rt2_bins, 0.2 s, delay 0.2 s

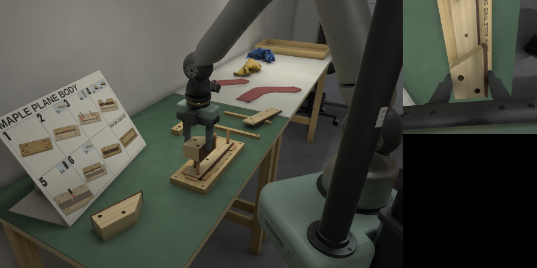R 335 290 923, 0 0 -100, -74 -68 0, 57. Camera -396 527 1365, 83 -28 -47, -32 -95 1

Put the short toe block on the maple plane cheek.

0 128 128 124 128 128 128 145
